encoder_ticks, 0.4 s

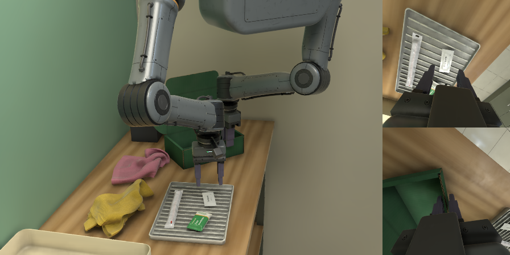R joints -12 -10 -28 88 59 -73 58, 301 -78 65, 0 0 -100, -100 -1 0, 16. L joints -35 29 -52 115 35 -68 0, 64 132 80, 0 1 -100, -40 -92 0, 56. Torso joints 714. Base. Camera -1026 727 778, 83 -41 -39, -46 -89 -3
1910,1939,1730,3048,2718,1212,2707,16,1645,2380,1456,3355,2447,1271,2052,56,714,0,0,2048

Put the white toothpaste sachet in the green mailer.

1921,1964,1694,3070,2763,1179,2695,26,1637,2365,1479,3336,2417,1285,2058,56,714,0,0,2048
